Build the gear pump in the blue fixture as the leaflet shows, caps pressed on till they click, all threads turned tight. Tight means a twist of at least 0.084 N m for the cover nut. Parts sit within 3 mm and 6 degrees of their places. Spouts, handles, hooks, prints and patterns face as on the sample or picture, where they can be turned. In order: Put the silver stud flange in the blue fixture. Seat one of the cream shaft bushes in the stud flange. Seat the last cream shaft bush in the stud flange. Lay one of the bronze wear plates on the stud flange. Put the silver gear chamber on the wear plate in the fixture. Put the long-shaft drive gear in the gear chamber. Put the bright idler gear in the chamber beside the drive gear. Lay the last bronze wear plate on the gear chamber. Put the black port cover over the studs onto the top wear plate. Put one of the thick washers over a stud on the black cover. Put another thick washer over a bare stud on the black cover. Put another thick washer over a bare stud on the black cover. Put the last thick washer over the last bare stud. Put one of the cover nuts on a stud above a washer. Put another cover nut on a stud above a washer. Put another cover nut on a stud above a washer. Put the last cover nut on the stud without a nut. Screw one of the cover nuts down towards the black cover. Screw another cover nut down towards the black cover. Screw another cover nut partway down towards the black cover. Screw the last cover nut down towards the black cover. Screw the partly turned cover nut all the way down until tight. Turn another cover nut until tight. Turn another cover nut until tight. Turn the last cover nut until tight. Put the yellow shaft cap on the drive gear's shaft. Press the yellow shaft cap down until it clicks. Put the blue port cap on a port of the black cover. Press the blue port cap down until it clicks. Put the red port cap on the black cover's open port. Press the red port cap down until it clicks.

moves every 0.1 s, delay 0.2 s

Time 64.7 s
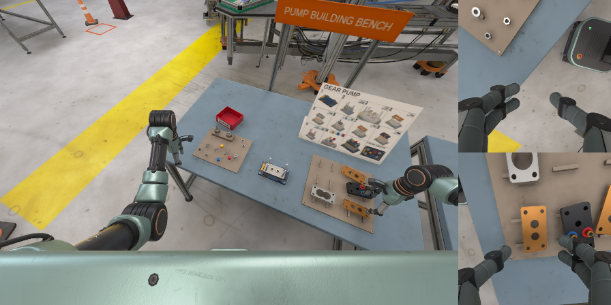C557 R639665304500600500548500588063t500460645i512539647m488540646e636562238 L442662354499600500520500402040t500529646i512472647m488472647e441619276 E500556

R499498498
hold
hold
Rt500495502i500505501m500505501
Rt500487504i500516503m500516503
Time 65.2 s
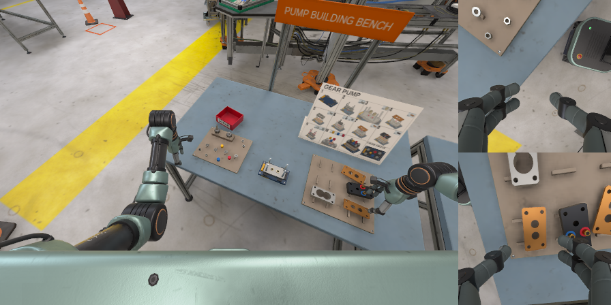C557 R639664304500600500548500588063t500460645i512539647m488540646e637560239 L442662354499600500520500402040t500529646i512472647m488472647e441619275 E500556

Rt500473502i500526502m500525502
Rt500474499i500525499m500525499
Rt500478496i500520497m500520497
Rt500489497
hold
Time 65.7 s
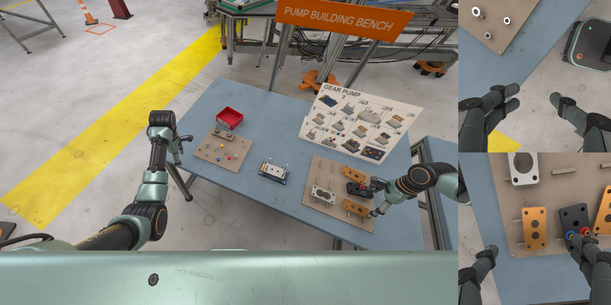C557 R639664304500600500548500588116t500433647i512565648m488566648e637560239 L442662354499600500520500402040t500529646i512472647m488472647e441619275 E500556

hold
R499498498501495500500t500503500i500498500m500498500
R499499498501489500500t500513500i500489500m500489500
R498501497502479499500t500513500i500488500m500488500
R497504497503469499500t500511500i500489500m500489500
